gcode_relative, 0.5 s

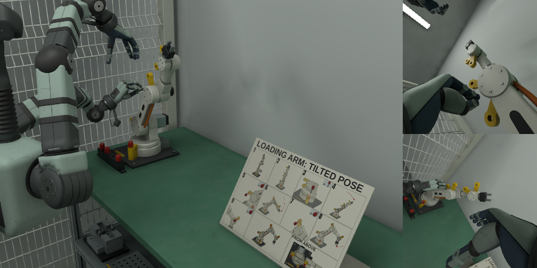R 468 13 1362, 0 0 -100, 100 0 0, 81, tips 13 -10 103, 18 89 104, 3 90 105, -11 90 102. L 713 196 1177, 97 -25 -2, 8 37 -93, 0, tips 12 -34 103, 20 -39 105, 6 -41 105, -9 -35 51. Base. Camera -454 -1054 1657, 72 58 -37, 62 -78 -1

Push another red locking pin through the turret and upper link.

T1 G91 G1 X-0.2 Y-0.1 Z-0.1
T2 G91 G1 X-25.9 Y29.3 Z-28.1 A-3.9 B13.6 C7.4 S36.0
T2 M100 (thumb) -0.6 23.0 1.3
T2 M100 (index) 0.3 -21.1 1.8
T2 M100 (middle) 0.3 -23.2 0.6
T2 M100 (ring) 0.0 1.0 4.3
